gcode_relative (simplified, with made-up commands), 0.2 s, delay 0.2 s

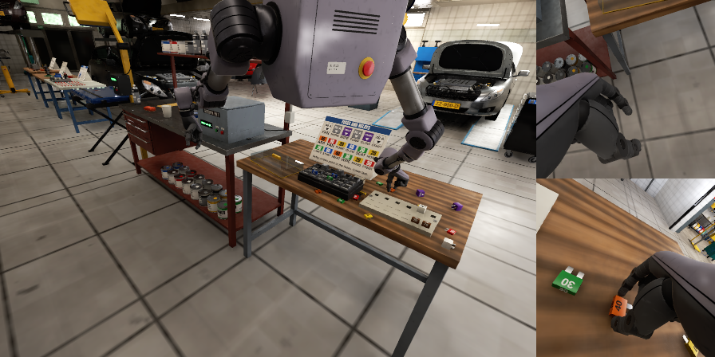R 174 -668 11, 0 0 -100, -9 -100 0, 18, tips 14 22 125, 22 67 126, 5 43 74, -11 40 66, -27 38 59. L 598 258 217, -46 34 -82, -51 65 56, 24, tips 15 -20 124, 23 -73 125, 5 -44 74, -11 -40 66, -27 -38 59. Base. Camera -567 431 631, 80 -40 -46, -43 -90 4

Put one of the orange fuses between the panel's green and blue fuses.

T1 G91 G1 X0.0 Y0.6 Z3.5 A0.0 B0.0 C0.0 S0.1
T1 M100 (thumb) 0.0 4.1 -1.5
T1 M100 (index) -0.4 -3.2 -0.9
T1 M100 (middle) 0.0 0.0 -1.0
T1 M100 (ring) 0.0 0.0 -1.0
T1 M100 (little) 0.4 -0.4 -2.2
T2 G91 G1 X0.0 Y0.0 Z0.0 A0.0 B0.0 C0.0 S23.6
